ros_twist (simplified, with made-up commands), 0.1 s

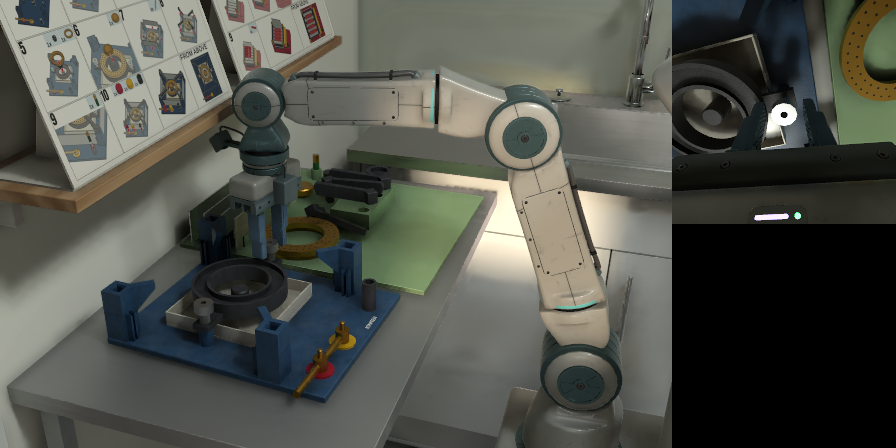R 519 97 79, 0 0 -100, -22 -98 0, 39. Base. Camera 58 1060 623, 31 -84 -43, -94 -34 -1

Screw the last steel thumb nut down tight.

twist: {linear: {x: 0.000, y: 0.000, z: 0.000}, angular: {x: -0.01, y: -0.01, z: 0.53}}
gripper: {position: 0.039}
cmd_vel: {linear: {x: 0.000, y: 0.000}, angular: {z: 0.00}}
